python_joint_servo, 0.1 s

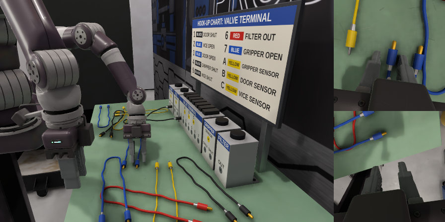R joints 52 7 20 118 0 35 -42, 250 -432 164, 0 0 -100, -18 -98 0, 30. L joints -38 45 29 72 45 30 -102, 404 -179 22, -7 -40 -92, -98 19 -1, 30. Torso joints 734. Base. Camera 345 -841 448, 23 91 -35, 97 -25 -1
right.servo_j([0.911, 0.120, 0.352, 2.060, 0.003, 0.605, -0.735])
right.gripper.move(0.030)
left.servo_j([-0.659, 0.777, 0.507, 1.265, 0.788, 0.528, -1.783])
left.gripper.move(0.030)
torso.move(0.734)
base.move(0.000, 0.000, 0.000)

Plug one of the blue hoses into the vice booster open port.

right.servo_j([0.911, 0.123, 0.351, 2.058, 0.004, 0.606, -0.735])
left.servo_j([-0.655, 0.794, 0.531, 1.239, 0.840, 0.516, -1.838])
